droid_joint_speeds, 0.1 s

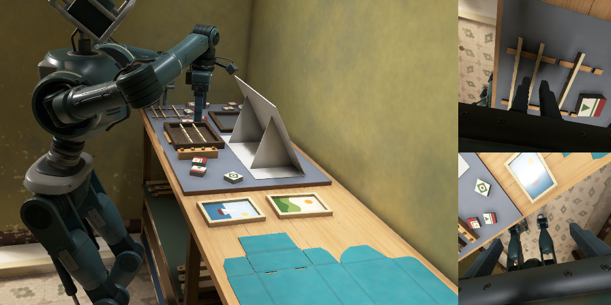R joints 117 35 -86 102 -64 103 -109, 398 -124 1175, 0 0 -100, 0 -100 0, 110. L joints 85 117 -98 77 -85 78 71, 140 719 925, 0 0 -100, 93 36 0, 17. Torso joints 410. Base. Camera 508 -1411 1590, -1 92 -38, 100 5 8

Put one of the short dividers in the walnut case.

[0.00, -0.02, 0.00, -0.01, 0.00, 0.00, 0.00, 0.00, -0.04, 0.05, -0.10, 0.30, -0.02, -0.15, 0.24, 0.85, 0.000, 0.000, 0.000, 0.00]
